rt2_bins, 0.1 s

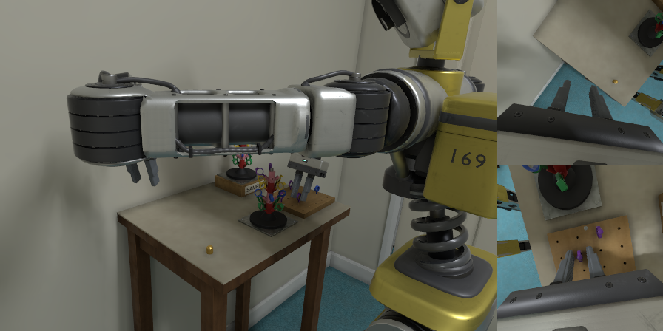R 399 -161 39, -2 34 -94, 100 6 0, 24. L 485 297 173, 16 -30 -94, -88 -47 0, 36. Base. Camera -187 648 454, 67 -67 -31, -70 -72 5

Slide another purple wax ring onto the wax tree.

0 128 128 128 128 128 128 247 128 128 128 128 128 128 171 128 128 128
